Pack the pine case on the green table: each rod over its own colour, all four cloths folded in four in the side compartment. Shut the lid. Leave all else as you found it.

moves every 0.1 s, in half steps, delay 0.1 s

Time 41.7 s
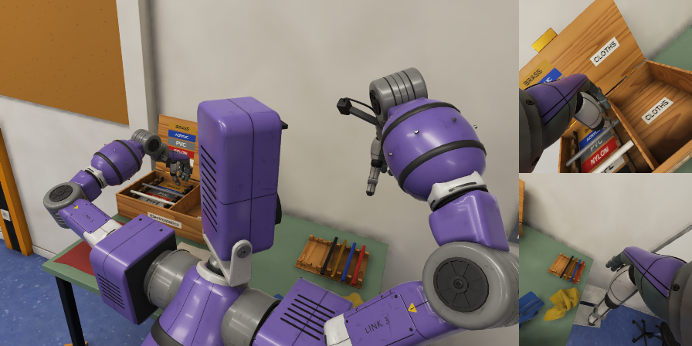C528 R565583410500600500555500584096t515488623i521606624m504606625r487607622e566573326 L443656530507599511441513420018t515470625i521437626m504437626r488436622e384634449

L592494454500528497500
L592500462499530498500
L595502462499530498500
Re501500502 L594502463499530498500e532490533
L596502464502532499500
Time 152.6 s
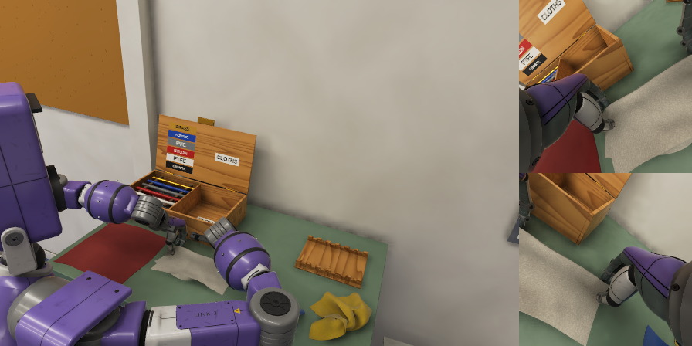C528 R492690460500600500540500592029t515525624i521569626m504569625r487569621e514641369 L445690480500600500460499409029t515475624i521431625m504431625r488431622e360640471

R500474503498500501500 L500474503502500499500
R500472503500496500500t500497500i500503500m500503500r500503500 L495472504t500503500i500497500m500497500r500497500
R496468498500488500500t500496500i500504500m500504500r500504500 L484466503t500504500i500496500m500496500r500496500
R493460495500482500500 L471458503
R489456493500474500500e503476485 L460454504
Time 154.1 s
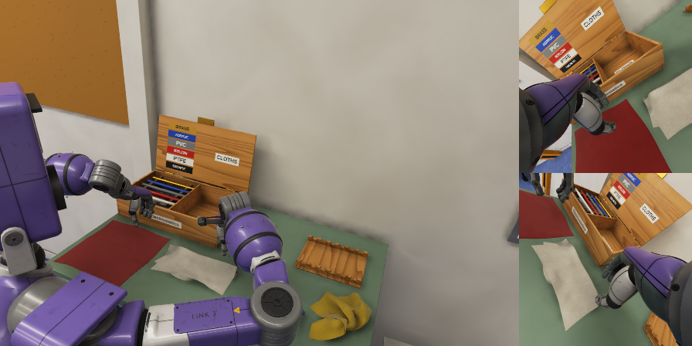C528 R483669458500600500477500597038t515520624i521573626m504573625r487573621e514634366 L417666484501600500460501408038t515479624i521427625m504427625r487426622e332629470

R482496499500466500500 L446488510
R480498501500466500500 L448488509e448496483
R480498501501466502500 L446488510e450496479
R480496501501466502500 L446488510e450498476
R480496501500468500500 L449488510e453500476
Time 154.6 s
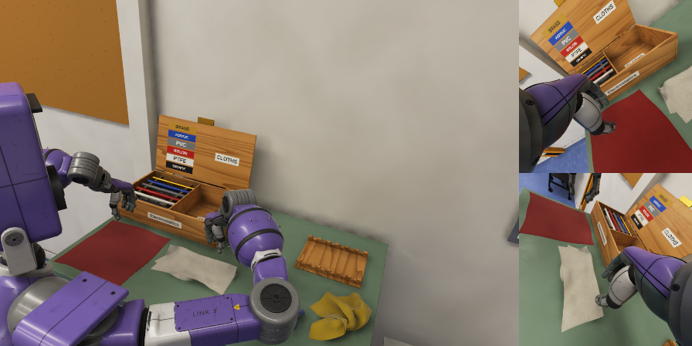C528 R478668458500600500448500585038t515520624i521573626m504573625r487573621e514635370 L403663487500600500460501409038t515479624i521427625m504427625r487426622e317629465

R480498501500468500500 L448488511e453498474
R480498501498468501500 L449488510e456502474
R484498500498472501500 L458490508
R490498500500480500500 L471494505
R496498501 L484496503
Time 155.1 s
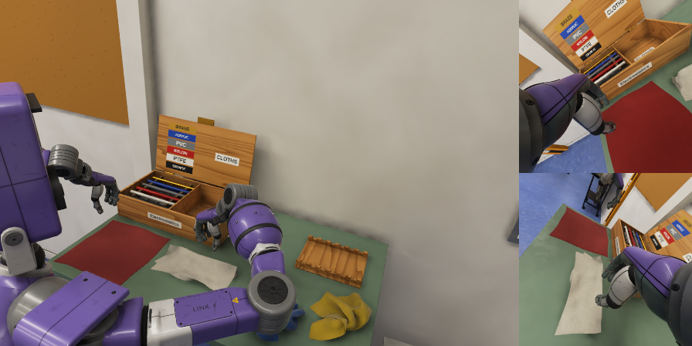C528 R472667458499600500425499566038t515520624i521573626m504573625r487573621e512636376 L389660490500600500460500409038t515479624i521427625m504427625r487426622e306629458

hold
hold
hold
L517508492500496500500t500495500i500505500m500505500r500505500
L533516484500492503500
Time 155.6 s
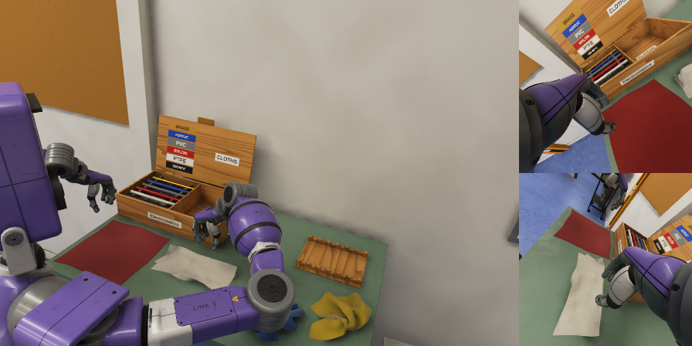C528 R472667459499600500423499563038t515520624i521573626m504573625r487573621e512636377 L388660490500600500460500408037t515479624i521427625m504427625r487426622e304629457

L551524474501486504500
L566528467501482504500t500496500m501500500
L574530464500482503500t501492498i500504499m500501499e591492543
L575532463501482502500t500499500i500501500m500501500e593492536
Re500492500 L571530464503482503500t500502500
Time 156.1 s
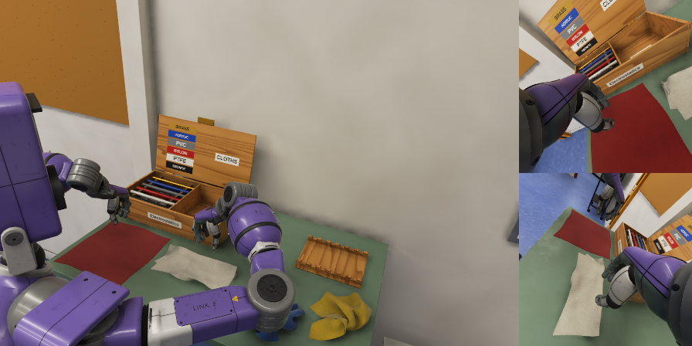C528 R472667459499600500423499563038t515520624i521573626m504573625r487573621e512636377 L403667482497600500473499404023t515470624i521434625m504431625r487431622e321628466

L572530462501482504500
L574532461501482504500i500499500e609486515
Re500496500 L572534462501482504500e606470504
L563532467501484502500e595462493
L554534472501488502500e579470490
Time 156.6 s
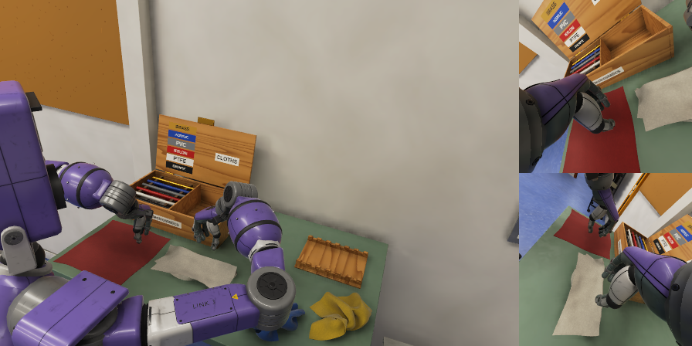C528 R472667459499600500423500563038t515520624i521573626m504573625r487573621e512635377 L423676472493600501490500400027t515474624i521432625m504432625r487431622e349625471

R500498500500498500500 L539534481501492502500e558488492
L524538488e536508497
L513536494
L507532497
L504526499
